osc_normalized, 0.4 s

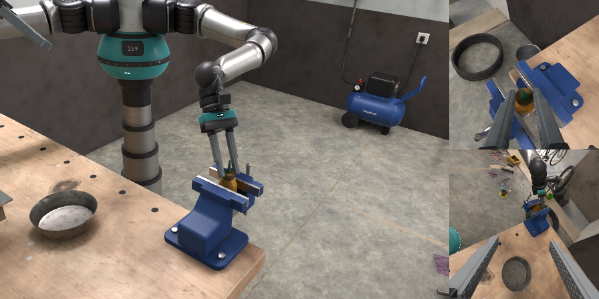R 405 -179 399, 20 74 -64, 92 7 38, 80. L 585 218 156, 62 14 -77, 24 -97 1, 26. Camera 1312 52 647, -84 18 -50, 18 98 6

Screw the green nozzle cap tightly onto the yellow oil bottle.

[0.000, 0.000, 0.000, 0.000, 0.000, 0.000, -1.00, -0.001, 0.007, -0.001, -0.008, -0.005, -0.775, 0.99]
